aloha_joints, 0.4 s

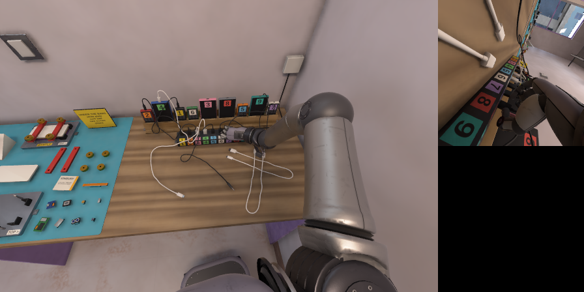R joints 108 28 5 84 -77 52 -46, 618 -196 899, 87 1 -50, 6 99 12, 12, tips 14 22 90, 14 57 91, 6 36 62, -8 34 55. Torso joints 819. Base. Head -15 53. Camera 123 -21 1484, 58 -15 -80, -26 -97 0
[1.881, 0.481, 0.081, 1.458, -1.342, 0.900, -0.803, 0.15, 0.014, 0.022, 0.090, 0.014, 0.057, 0.091, 0.006, 0.036, 0.062, -0.008, 0.034, 0.055, 0.819, 0.000, 0.000, 0.000, -0.262, 0.925]

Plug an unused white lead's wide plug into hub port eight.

[2.048, 0.596, 0.040, 1.727, -1.253, 0.872, -0.875, 0.16, 0.014, 0.022, 0.090, 0.014, 0.057, 0.091, 0.006, 0.036, 0.062, -0.008, 0.034, 0.055, 0.819, 0.000, 0.000, 0.000, -0.262, 0.925]
